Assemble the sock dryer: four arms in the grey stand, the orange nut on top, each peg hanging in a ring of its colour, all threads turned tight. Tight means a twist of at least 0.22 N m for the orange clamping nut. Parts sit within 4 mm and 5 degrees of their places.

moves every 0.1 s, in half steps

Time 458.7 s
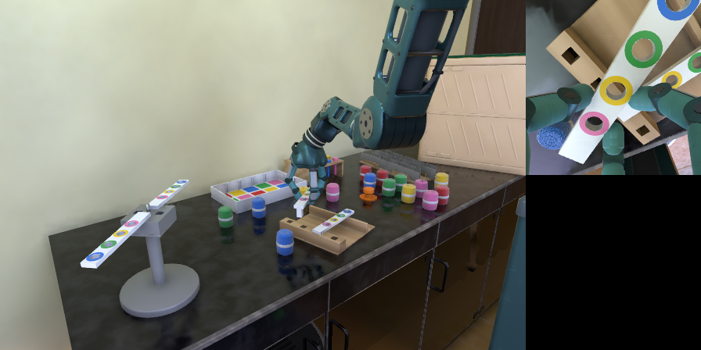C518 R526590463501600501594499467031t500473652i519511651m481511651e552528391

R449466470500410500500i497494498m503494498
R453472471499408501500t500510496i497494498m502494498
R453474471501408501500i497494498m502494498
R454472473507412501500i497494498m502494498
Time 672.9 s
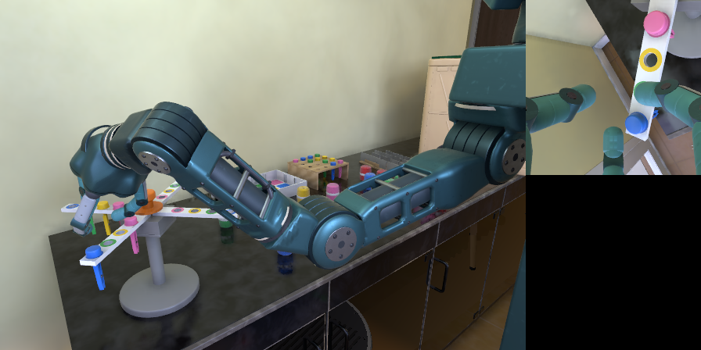C518 R432554372450579536563562454038t500474652i525514653m476514652e519562361

R540454608499512499500
R545470621499514499500
R546480622499514499500
R546488622500514497500
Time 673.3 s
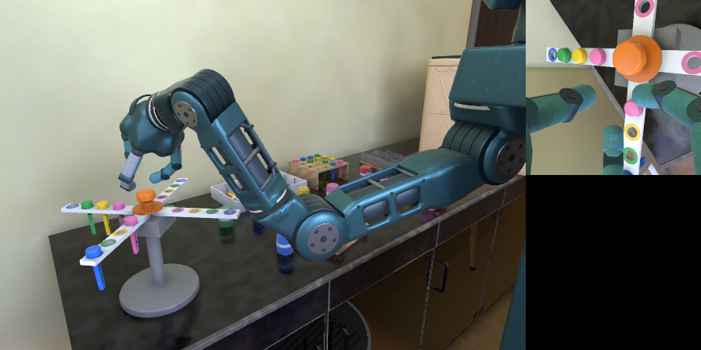C518 R442547397454579540559561447036t500474652i523513652m477513652e516566372

R546496622500516497500
R547502624500516497500
R549506622497516497500
R549514619497516497500
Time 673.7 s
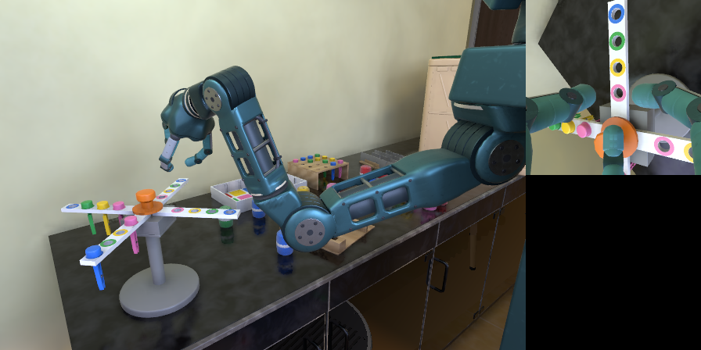C518 R453548422460581544554559440036t500474652i523513652m477513652e515571387

R549522619499516499500
R550526618500516497500
R553526618499516496500
R556526615497516497500
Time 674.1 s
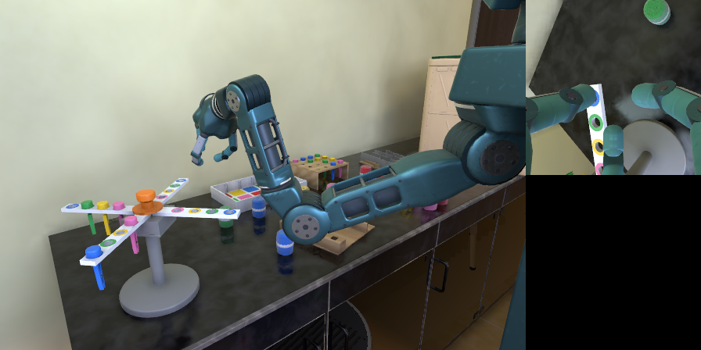C518 R465553447467582547547557433036t500474652i523513652m477513652e517576403

R557526614499518499500
R560524614499518499500
R560524614499516499500
R563524613499516499500
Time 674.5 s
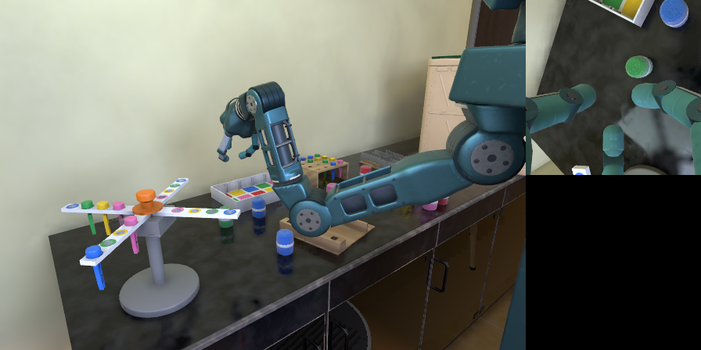C518 R478559471473583549539556427036t500474652i523513652m477513652e523581419

R564526612497516497500
R567526609497516497500
R568526608499516499500
R571524608499516499500
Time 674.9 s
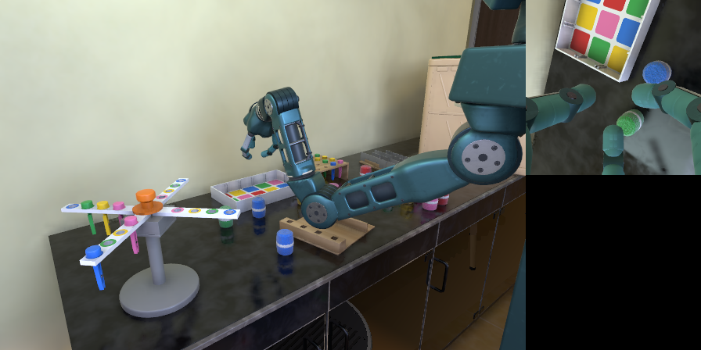C518 R493564494480584550531554422036t500474652i523513652m477513652e532585434

R573524606497516500500
R574526605497516500500
R575528603499514499500
R577526602499514499500
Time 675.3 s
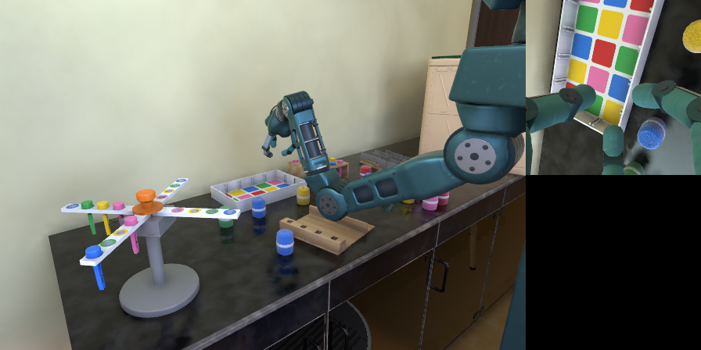C518 R510570516486585550523552418036t500474652i523513652m477513652e543586446

R580526602499514499500
R580526599499514499500
R581528600499512501500
R580528599499512501500
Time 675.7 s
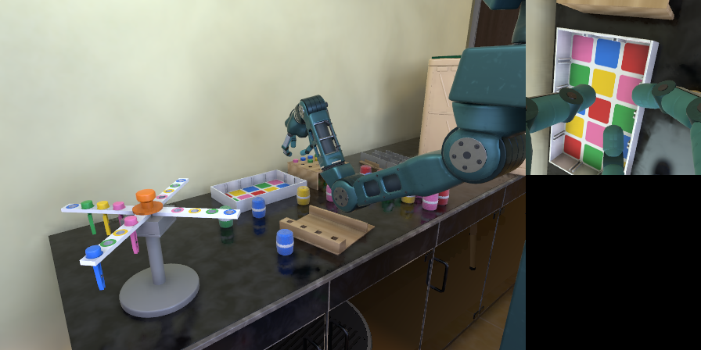C518 R527576536491586549515550415036t500474652i523513652m477513652e555586456

R581528598499512499500
R584530598499512499500
R582530596500512500500
R578528592500510500500
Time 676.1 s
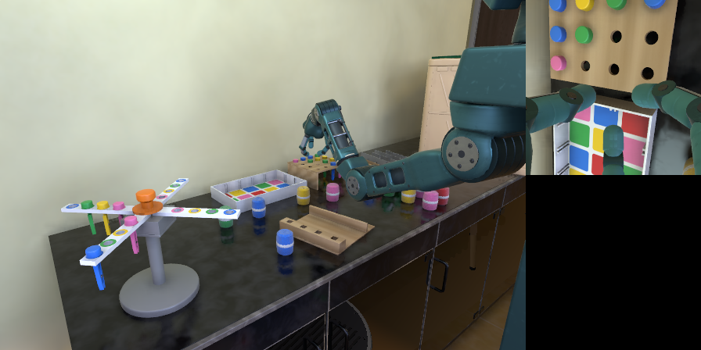C518 R545582556496587548508549413036t500474652i523513652m477513652e566582464

R571526585500508500500
R556520568500508500500
R542514552
R527510535500504500500
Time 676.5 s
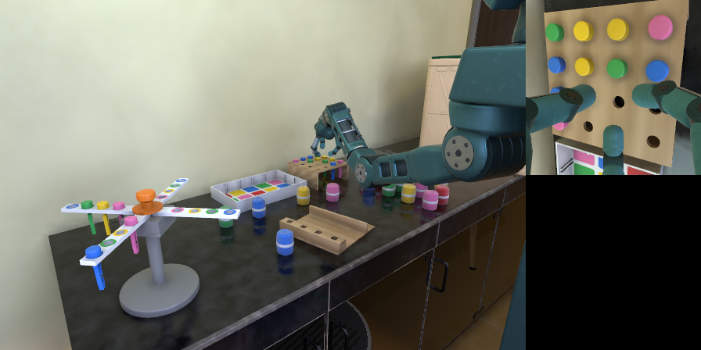C518 R557586570498588548504548412036t500474652i523513652m477513652e574576470

R520508525
R513506518
R510504513501502499500
R504502507
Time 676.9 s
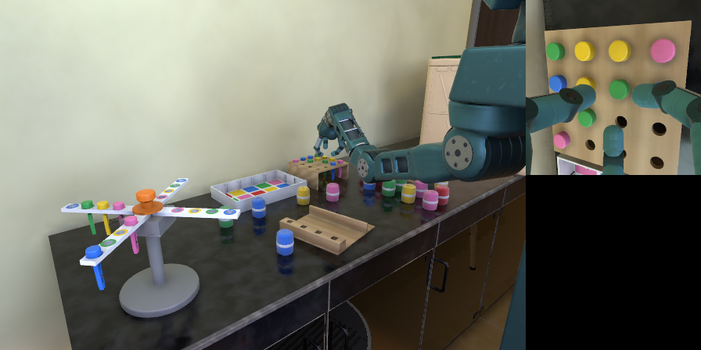C518 R560588573499588548502548412036t500474652i523513652m477513652e576573472

hold
hold
hold
R499514516
R496526530501500501500
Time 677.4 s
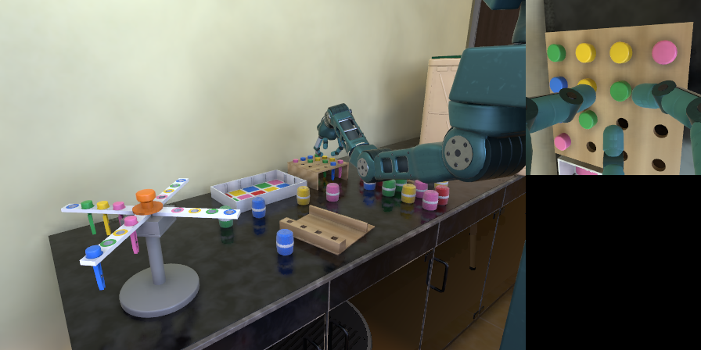C518 R560589574499588548503548412036t500474652i523513652m477513652e576572472

R498534528
R497534517
R499528507
R499520501
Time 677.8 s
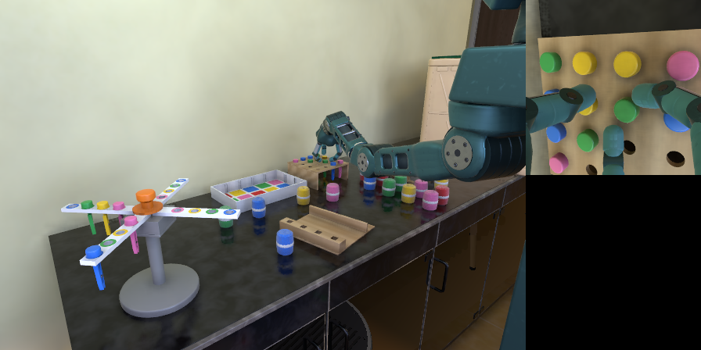C518 R559595578499587548502548413036t500474652i523513652m477513652e576570473

R500512500
hold
Ri500500501m500500501
Rt500502500i499499501m501499501
Rt500508500i494497500m506497500
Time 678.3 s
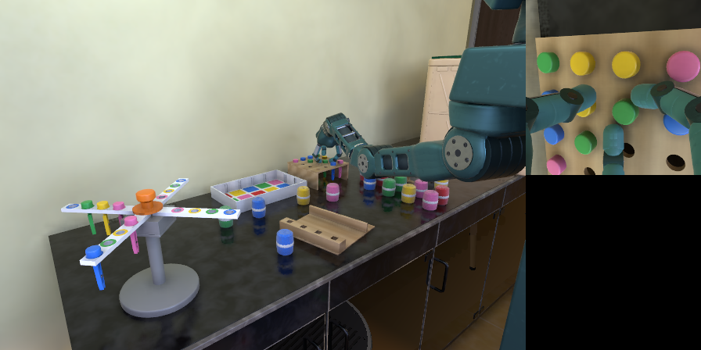C518 R559596578499587549502549413033t500476652i522513652m478513652e576570473

Rt500511500i490494500m510494500
Rt500503499i496497498m504497498
Rt500505497i491495496m509495496
Rt500508495i486492492m514492492
